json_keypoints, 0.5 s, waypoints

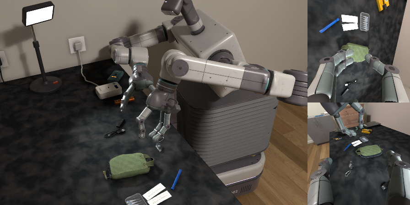R 555 323 136, 19 91 -38, 97 -22 -3, 126, tips 0 -75 146, 12 74 147, -12 74 147. L 585 491 149, 43 23 -88, 88 14 46, 26, tips 0 23 146, 12 -20 147, -12 -20 147. Camera 787 1169 765, -25 -78 -57, -95 31 0
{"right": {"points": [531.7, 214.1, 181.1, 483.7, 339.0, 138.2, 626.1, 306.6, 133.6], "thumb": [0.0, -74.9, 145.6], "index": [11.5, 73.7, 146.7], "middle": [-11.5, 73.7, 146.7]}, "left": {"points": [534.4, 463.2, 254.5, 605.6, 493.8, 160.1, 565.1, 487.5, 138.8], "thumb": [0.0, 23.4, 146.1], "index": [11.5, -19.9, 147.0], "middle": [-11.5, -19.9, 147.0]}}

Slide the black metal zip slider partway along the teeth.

{"right": {"points": [530.2, 221.4, 178.5, 482.2, 346.3, 135.5, 624.7, 314.0, 131.1], "index": [11.5, 73.6, 146.8], "middle": [-11.5, 73.6, 146.8]}, "left": {"points": [600.3, 458.6, 239.5, 658.0, 491.0, 137.1, 624.6, 470.0, 120.6], "thumb": [0.0, 20.4, 145.8], "index": [11.5, -19.2, 147.0], "middle": [-11.5, -19.2, 147.0]}}
